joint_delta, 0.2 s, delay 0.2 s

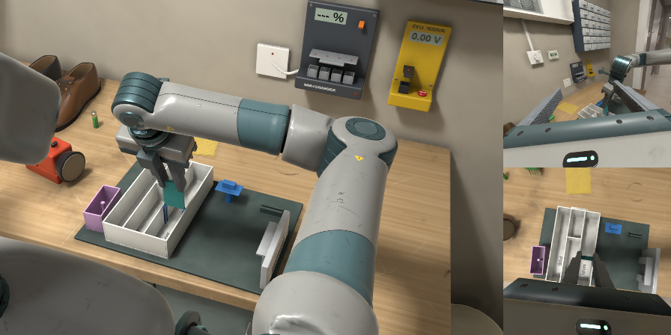R joints 84 9 -84 105 -116 99 97, 592 55 132, 35 -3 -94, -8 -100 0, 27. L joints 13 40 32 135 -82 71 -11, 498 302 363, 64 -76 -7, -76 -64 3, 128. Torso joints 773. Base. Camera -114 -241 806, 75 15 -64, 23 -97 5

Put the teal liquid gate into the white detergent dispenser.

R490501492499489493501474 B500500500
